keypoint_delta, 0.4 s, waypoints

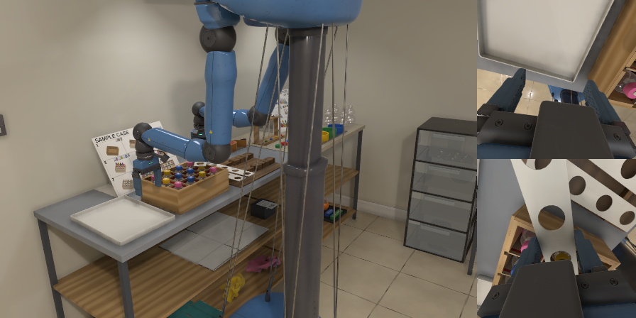R -194 593 1868, 0 100 0, 100 0 0, 56. L -366 590 1444, 0 100 0, 54 0 84, 94. Base. Camera 740, -1 32 95, 100 3 0

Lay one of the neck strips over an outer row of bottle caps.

R429500438512501529490501469 L500500500 B500500500
